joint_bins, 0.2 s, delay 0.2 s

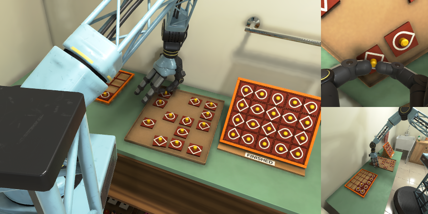R joints 38 57 28 96 -34 40 -118, 714 -206 22, -4 6 -100, -57 82 7, 6, tips 0 -17 158, 30 116 164, 0 12 160, -30 120 161. Torso joints 539. Camera -282 -245 772, 76 4 -64, 9 -100 4

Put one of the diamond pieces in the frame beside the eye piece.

126 124 130 130 130 130 130 0 128 128 128 128 128 128 128 128 128 128 126 129 128
